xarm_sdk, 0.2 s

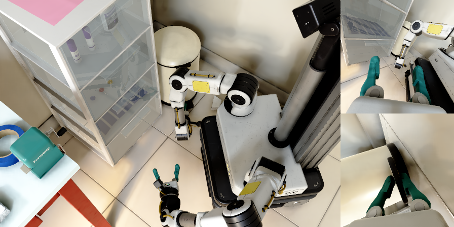R 262 -384 42, -19 -94 -28, 5 27 -96, 10. L 399 70 348, -1 -98 -17, -99 -2 14, 72. Camera 397 540 1559, -3 -51 -86, -99 12 -4
right.set_servo_cartesian([262.4, -383.6, 41.5, -106.1, -0.4, 168.6])
right.set_gripper_position(119)
left.set_servo_cartesian([398.9, 69.7, 347.6, 141.1, -77.1, -50.8])
left.set_gripper_position(850)

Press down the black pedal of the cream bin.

right.set_servo_cartesian([262.8, -382.3, 43.6, -106.8, -0.3, 168.1])
right.set_gripper_position(380)
left.set_servo_cartesian([398.9, 69.6, 347.7, 141.2, -77.2, -50.9])
